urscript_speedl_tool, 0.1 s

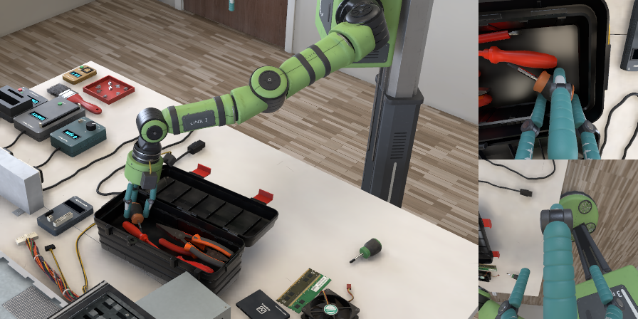R -5 818 1880, 0 100 0, -9 0 100, 102. L -219 1142 1402, -20 97 -10, -96 -18 20, 39. Camera 1960, 1 58 82, 100 -2 0

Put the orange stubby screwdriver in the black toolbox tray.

speedl(in_tool([0.000, 0.000, 0.000, 0.00, 0.00, 0.00]), a=5) # right
rq_move(0) # right
speedl(in_tool([0.005, -0.008, -0.002, 0.00, 0.00, 0.00]), a=5) # left
rq_move(120) # left
